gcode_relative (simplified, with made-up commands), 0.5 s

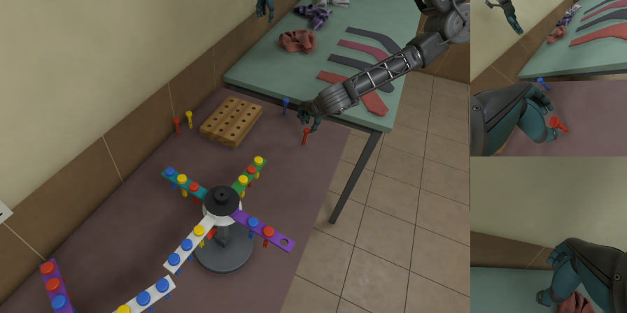R 282 -210 248, 0 0 -100, 57 -82 0, 60, tips 15 9 124, 21 84 125, 4 84 125, -12 85 122. L 126 350 100, 0 0 -100, -34 94 0, 35, tips 15 -22 124, 24 -72 126, 7 -72 125, -10 -40 66. Base. Camera 369 1155 797, 2 -67 -74, -100 -4 2

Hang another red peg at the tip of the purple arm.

T2 G91 G1 X1.6 Y-0.3 Z-18.1
